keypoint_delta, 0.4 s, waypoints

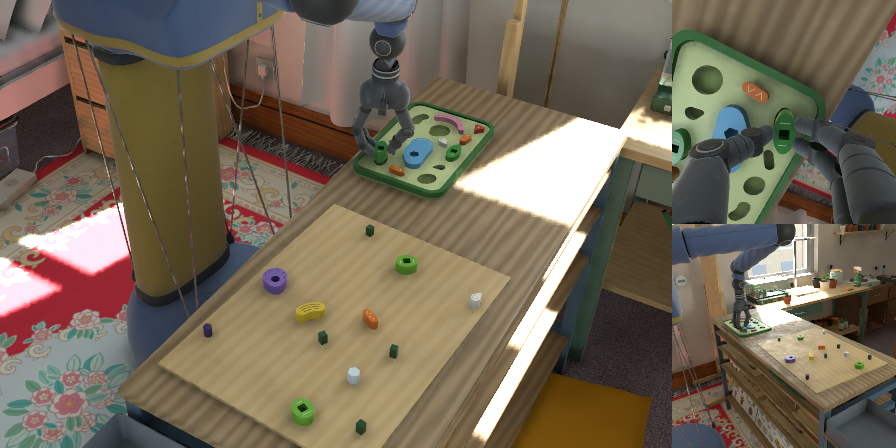R 117 1132 1688, -1 100 1, -99 -1 15, 24, tips 0 -24 176, 15 22 177, -15 22 178. Base. Camera 1185, 1 63 78, 100 -1 0

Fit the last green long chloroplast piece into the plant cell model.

R502510500485500502514500498t500508497i500494498m500494498
